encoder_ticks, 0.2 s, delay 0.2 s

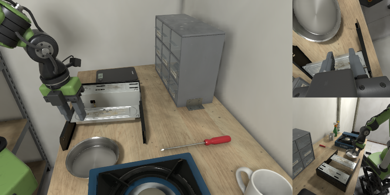R joints -49 18 32 121 10 33 134, 120 344 983, 2 16 -99, -88 -46 -10, 34. Torso joints 192. Camera 563 84 1335, -48 69 -54, 83 56 -2
1495,2249,2410,3429,2166,2429,3576,34,192

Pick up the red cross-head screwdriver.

1522,2285,2392,3413,2168,2284,3683,34,192
